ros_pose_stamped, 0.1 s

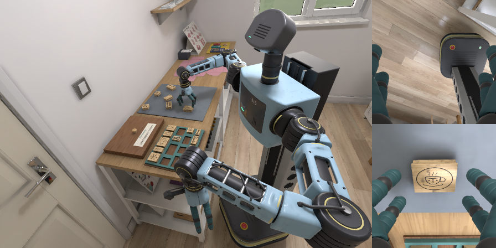R 305 -477 66, 0 0 -100, -84 54 0, 72, tips 19 -44 131, 19 44 131, -19 44 131, -19 -44 131. L 431 286 181, 0 0 -100, 0 -100 0, 112, tips 19 66 131, 19 -66 131, -19 -66 131, -19 66 131. Base. Camera 464 582 777, -9 -77 -64, -97 22 -12
right_pose: {position: {x: 0.3053, y: -0.4771, z: 0.0663}, orientation: {x: 0.482, y: -0.876, z: 0.000, w: 0.000}}
right_gripper: {position: 0.0716}
right_thumb: {thumb_x: 0.0189, thumb_y: -0.0439, thumb_z: 0.1307}
right_index: {index_x: 0.0186, index_y: 0.0439, index_z: 0.1312}
right_middle: {middle_x: -0.0186, middle_y: 0.0440, middle_z: 0.1312}
right_ring: {ring_x: -0.0186, ring_y: -0.0440, ring_z: 0.1311}
left_pose: {position: {x: 0.4310, y: 0.2860, z: 0.1807}, orientation: {x: 1.000, y: 0.000, z: -0.001, w: 0.000}}
left_gripper: {position: 0.1117}
left_thumb: {thumb_x: 0.0186, thumb_y: 0.0661, thumb_z: 0.1310}
left_index: {index_x: 0.0186, index_y: -0.0661, index_z: 0.1310}
left_middle: {middle_x: -0.0186, middle_y: -0.0661, middle_z: 0.1310}
left_ring: {ring_x: -0.0186, ring_y: 0.0661, ring_z: 0.1310}
base: {forward: 0.0000, left: 0.0000, turn_left: 0.000}

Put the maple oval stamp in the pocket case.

right_pose: {position: {x: 0.3052, y: -0.4776, z: 0.0597}, orientation: {x: 0.481, y: -0.877, z: 0.000, w: 0.001}}
right_gripper: {position: 0.0719}
right_thumb: {thumb_x: 0.0189, thumb_y: -0.0441, thumb_z: 0.1307}
right_index: {index_x: 0.0186, index_y: 0.0448, index_z: 0.1311}
right_middle: {middle_x: -0.0186, middle_y: 0.0439, middle_z: 0.1313}
right_ring: {ring_x: -0.0186, ring_y: -0.0441, ring_z: 0.1311}
left_pose: {position: {x: 0.4309, y: 0.2861, z: 0.1808}, orientation: {x: 1.000, y: 0.000, z: -0.001, w: 0.001}}
base: {forward: 0.0000, left: -0.0001, turn_left: 0.000}
